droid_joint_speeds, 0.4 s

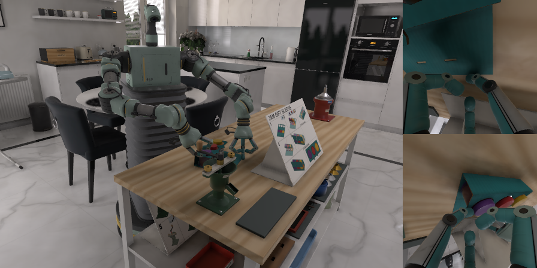R joints 71 15 -81 66 -101 70 91, 579 56 70, -1 59 -81, -38 74 55, 10, tips 0 0 147, 16 10 108, -17 10 108. L joints 48 41 -52 89 -155 97 155, 574 272 13, 25 -9 -96, -82 51 -26, 10, tips 0 -1 146, 16 -10 108, -16 -10 109. Torso joints 364. Base. Camera 1528 -417 566, -84 41 -36, 43 90 3

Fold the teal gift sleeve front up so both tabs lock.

[0.00, 0.00, 0.00, 0.00, 0.00, -0.01, -0.04, 0.88, 0.000, 0.000, 0.000, 0.000, 0.000, 0.000, 0.000, 0.000, 0.000, 0.00, 0.01, -0.01, 0.02, -0.01, 0.03, 0.03, 0.87, 0.000, 0.000, 0.000, 0.000, 0.000, 0.000, 0.000, 0.000, 0.000, 0.000, 0.000, 0.000, 0.000]
